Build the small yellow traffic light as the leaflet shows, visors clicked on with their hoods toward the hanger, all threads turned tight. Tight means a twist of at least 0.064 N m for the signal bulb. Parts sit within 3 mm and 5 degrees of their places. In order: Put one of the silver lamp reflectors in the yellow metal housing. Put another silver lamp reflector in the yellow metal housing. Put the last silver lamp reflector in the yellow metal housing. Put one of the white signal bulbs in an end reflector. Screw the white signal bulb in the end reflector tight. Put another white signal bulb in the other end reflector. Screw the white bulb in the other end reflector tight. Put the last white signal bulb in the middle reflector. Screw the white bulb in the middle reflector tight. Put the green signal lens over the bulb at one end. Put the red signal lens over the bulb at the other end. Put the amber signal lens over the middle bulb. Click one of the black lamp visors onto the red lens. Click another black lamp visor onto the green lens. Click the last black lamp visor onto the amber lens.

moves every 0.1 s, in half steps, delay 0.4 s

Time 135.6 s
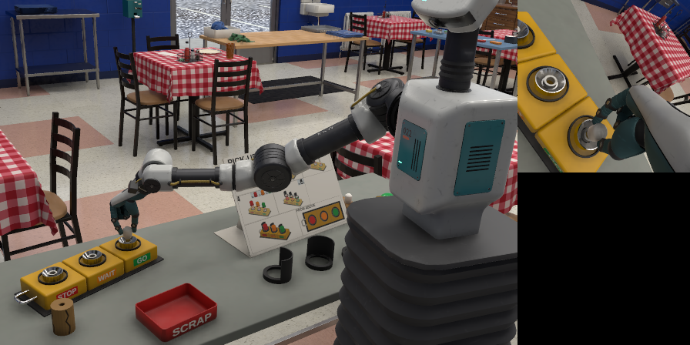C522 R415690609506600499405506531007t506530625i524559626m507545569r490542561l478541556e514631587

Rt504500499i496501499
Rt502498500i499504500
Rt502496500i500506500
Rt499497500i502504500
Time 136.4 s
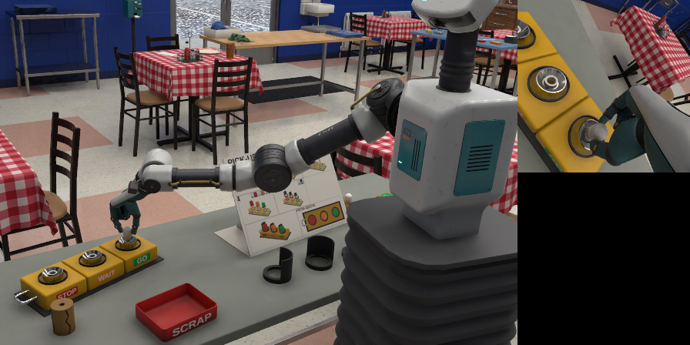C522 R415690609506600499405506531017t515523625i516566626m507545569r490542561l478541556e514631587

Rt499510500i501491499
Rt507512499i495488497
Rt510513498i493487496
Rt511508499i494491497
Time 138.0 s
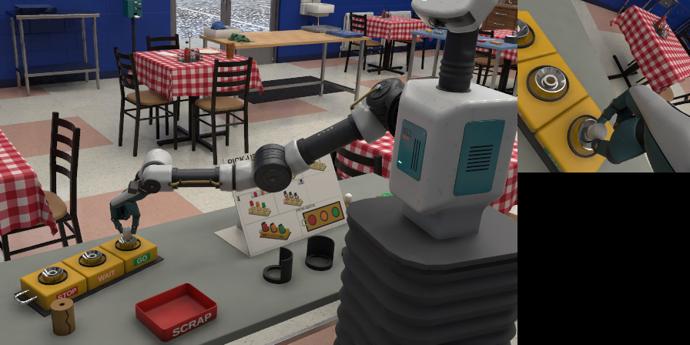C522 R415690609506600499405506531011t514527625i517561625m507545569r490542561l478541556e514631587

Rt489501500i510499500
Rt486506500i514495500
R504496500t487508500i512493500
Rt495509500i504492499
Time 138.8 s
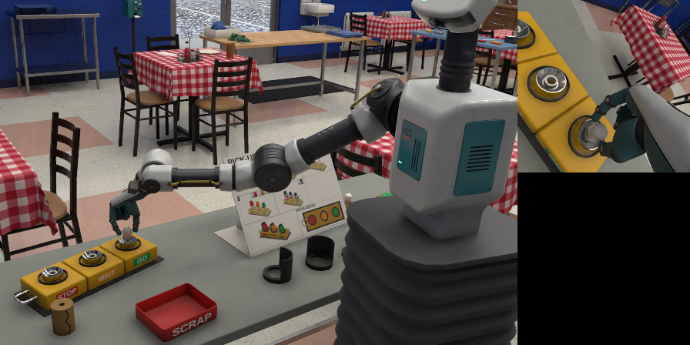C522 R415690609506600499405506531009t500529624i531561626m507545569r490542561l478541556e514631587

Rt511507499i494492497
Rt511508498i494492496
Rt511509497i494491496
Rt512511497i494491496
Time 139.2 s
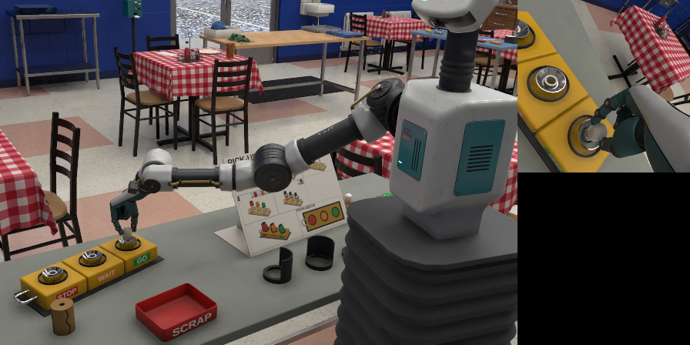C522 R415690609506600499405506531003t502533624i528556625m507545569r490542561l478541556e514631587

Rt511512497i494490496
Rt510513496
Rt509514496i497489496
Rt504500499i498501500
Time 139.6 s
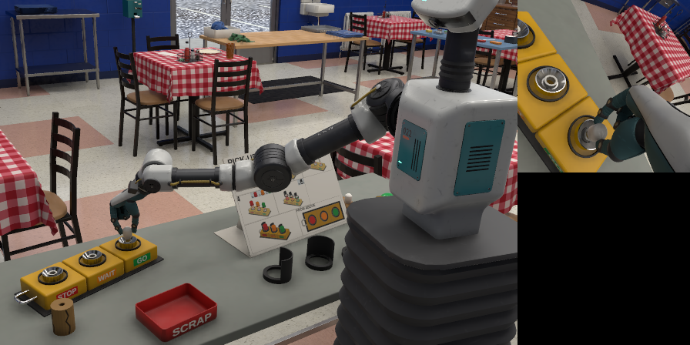C522 R415690609506600499405506531009t508528625i522560626m507545569r490542561l478541556e514631587

Rt502498499i499504500
Rt501496499i500505500
R504496498t498497500i503504500
Rt492500500i508501500
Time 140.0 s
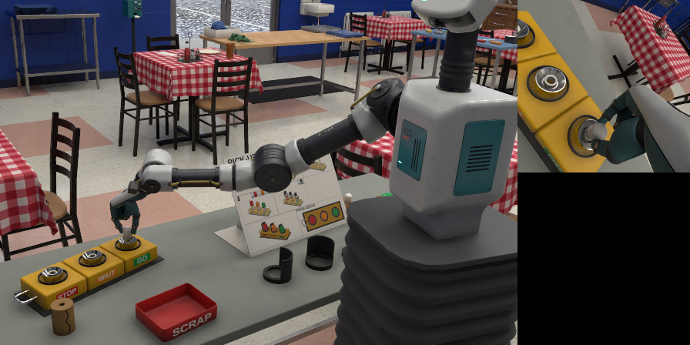C522 R415690609506600499405506531012t515527625i515562626m507545569r490542561l478541556e514631587

Rt486504500i513496500
Rt485507500i513493500
Rt492508500i508492500
Rt501510500i500491499
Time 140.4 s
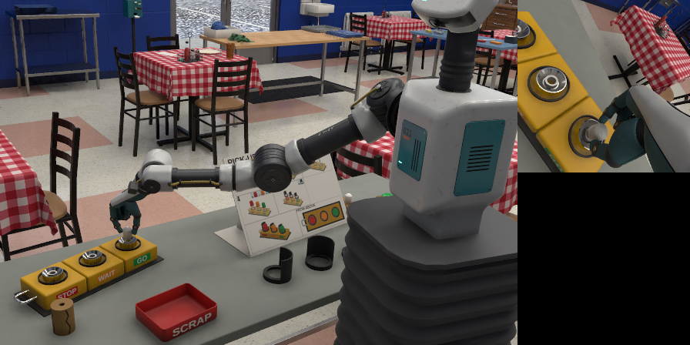C522 R415690609506600499405506531018t513523624i519567626m507545569r490542561l478541556e514631587

Rt509513499i494488497
Rt510512499i492487496
Rt510508499i494491497
Rt511507499i495492497
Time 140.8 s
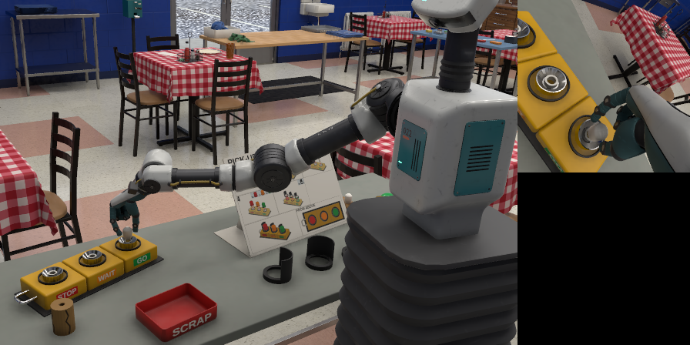C522 R415690609506600499405506531007t500530624i531559626m507545569r490542561l478541556e514631587

Rt511508498i494492496
Rt512509498
Rt512510497i494491496
Rt511511497i494490496
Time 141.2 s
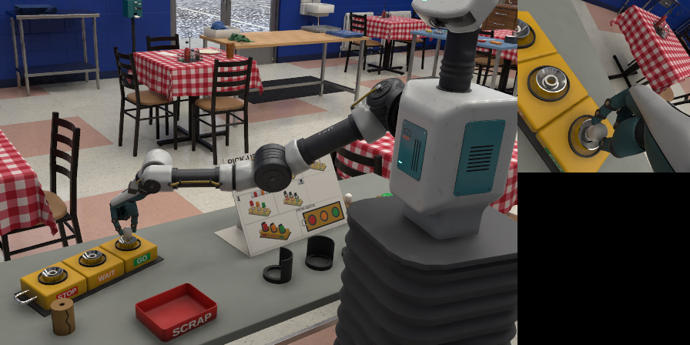C522 R415690609506600499405506531004t503532625i527557626m507545569r490542561l478541556e514631587

Rt511512496
Rt510513496i496489496
hold
Rt503499500i498503500
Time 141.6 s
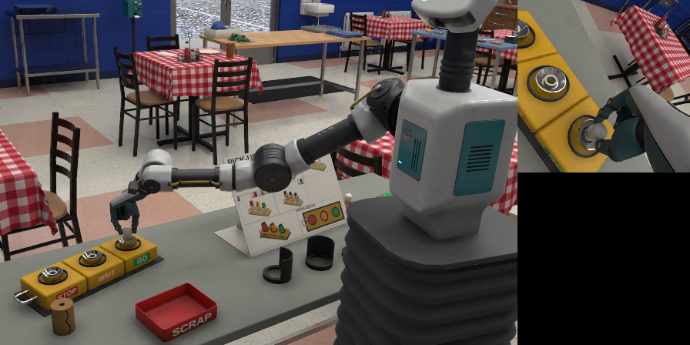C522 R415690609506600499405506531010t509528625i522560626m507545569r490542561l478541556e514631587

Rt501496500i499505500
Rt499496500i501505500
Rt494498500i506503500
Rt488502500i511498500
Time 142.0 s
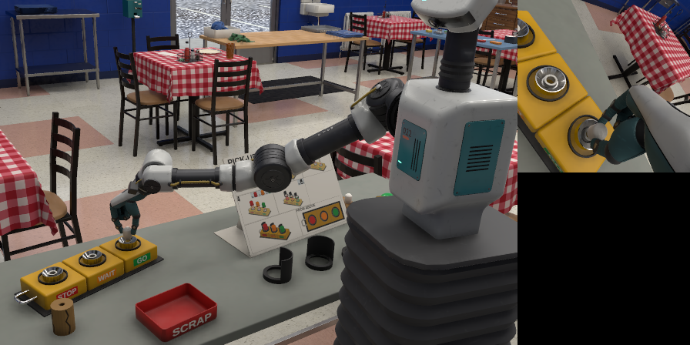C522 R415690609506600499405506531012t515527625i516562626m507545569r490542561l478541556e514631587

Rt485506500i514494500
Rt489508499i510492499
Rt497510499i503492499
Rt506512499i496489498
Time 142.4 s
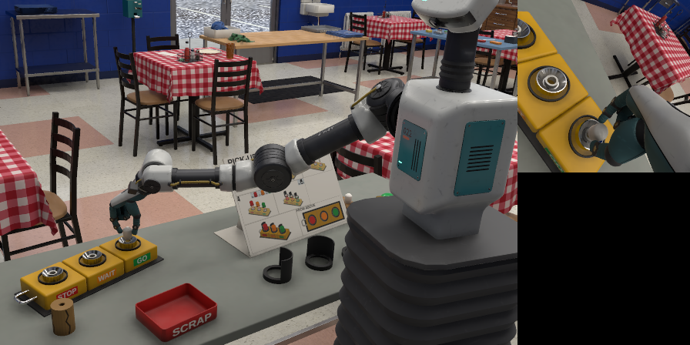C522 R415690609506600499405506531018t512523625i519567626m507545569r490542561l478541556e514631587

Rt510513499i493487497
Rt511508499i494491497
hold
Rt511507498i494492496
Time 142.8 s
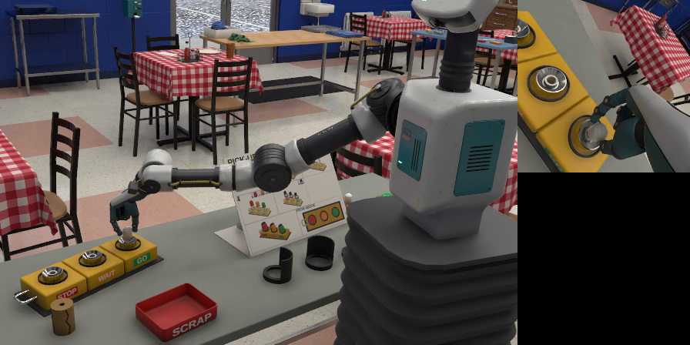C522 R415690609506600499405506531003t501533624i530557625m507545569r490542561l478541556e514631587

Rt511508498i494492496
Rt511509498i493491496
Rt512510497i494491496
Rt511511497i494490496
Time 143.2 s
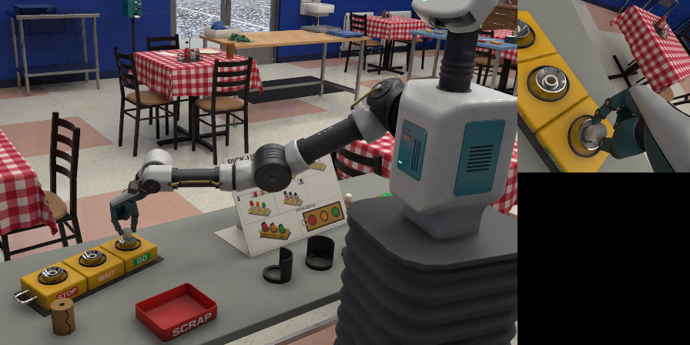C522 R415690609506600499405506531004t504532624i527557626m507545569r490542561l478541556e514631587

Rt511513496
Ri497488496
Rt503500499i497502500
Rt502497499i499504500
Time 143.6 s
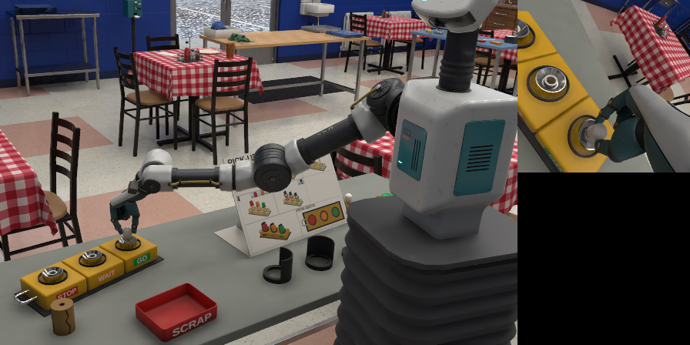C522 R415690609506600499405506531010t509528625i521561626m507545569r490542561l478541556e514631587

Rt500496500i500505500
Rt497497500i504503500
R504496500t490500500i509500500
Rt486505500i514496500
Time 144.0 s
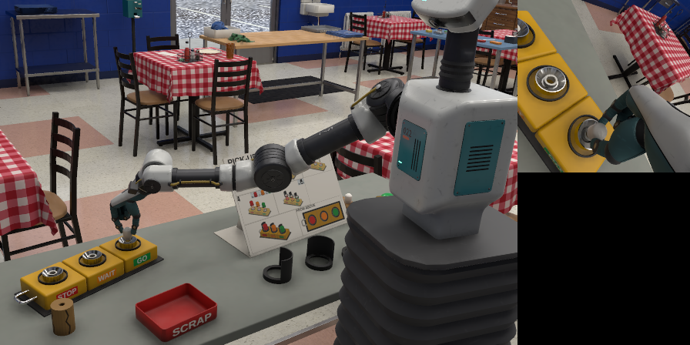C522 R415690609506600499405506531014t515526624i515564626m507545569r490542561l478541556e514631587

Rt486508500i513493500
Rt493509500i506492499
Rt503511499i498490498
Rt509513499i493487497
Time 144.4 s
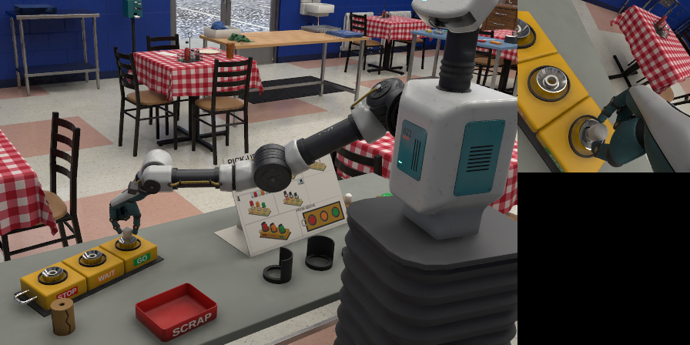C522 R415690609506600499405506531016t507524624i524565626m507545569r490542561l478541556e514631587

Rt512508499
Ri495492497
Rt511507499i494492497
Rt511508498i494492496
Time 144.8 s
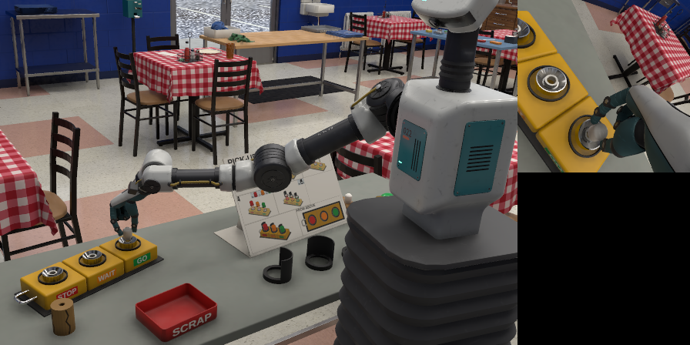C522 R415690609506600499405506531003t501533624i529556625m507545569r490542561l478541556e514631587

Rt511509498i494492496
Rt512510497i494491496
Rt512511497i494490496
Rt511512496i495490496
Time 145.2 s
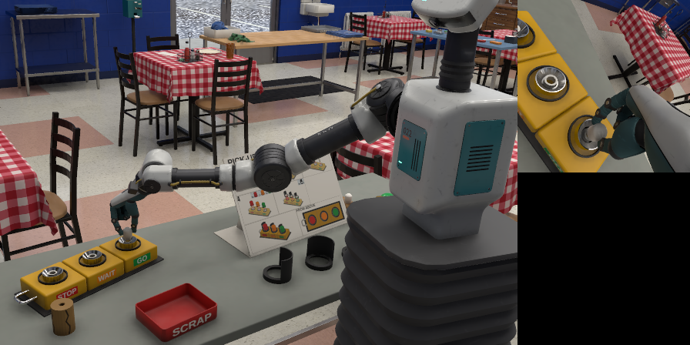C522 R415690609506600499405506531005t504531625i526557626m507545569r490542561l478541556e514631587

Rt510514496i497489496
Rt504501499i496501500
Rt503498500i498503500
Rt501496500i499505500
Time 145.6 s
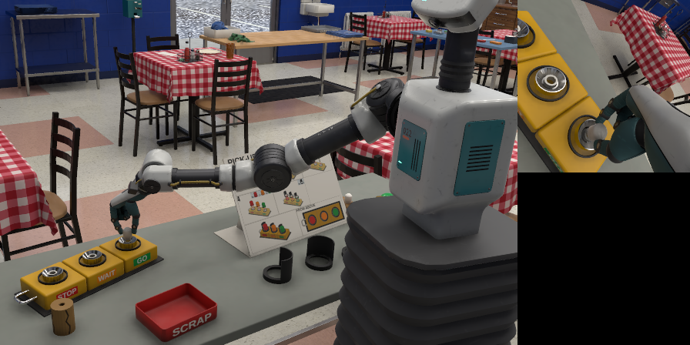C522 R415690609506600499405506531011t511527625i519561626m507545569r490542561l478541556e514631587

Rt499497500i502504500
R504496500t493499500i507502500
Rt487503500i512497500
Rt486507500i514493500
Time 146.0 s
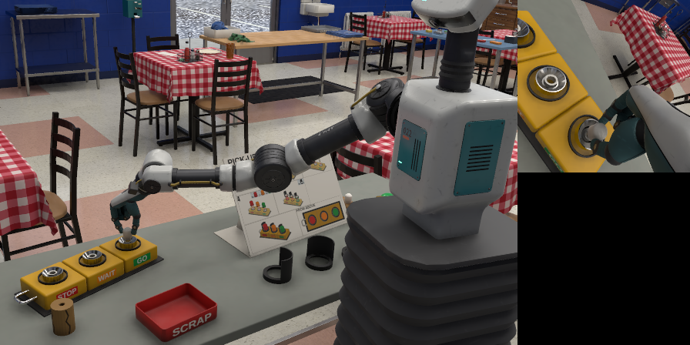C522 R415690609506600499405506531015t515525625i515564626m507545569r490542561l478541556e514631587

Rt490508499i509492499
Rt499510499i502491498
Rt507512499i495489497
Rt510513499i493487497
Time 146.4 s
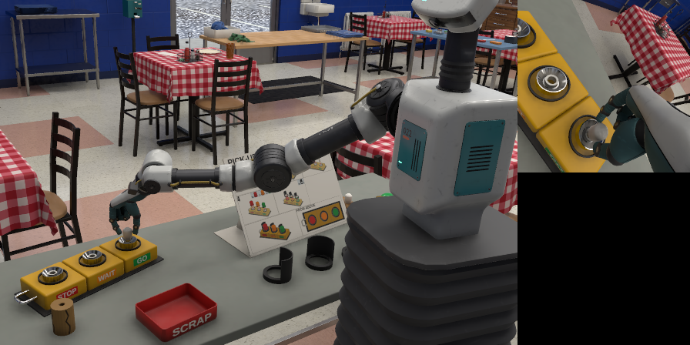C522 R415690609506600499405506531014t504526625i527564626m507545569r490542561l478541556e514631587

Rt511508500i494491498
Rt511507499
Ri494492496
Rt512508498i494492496
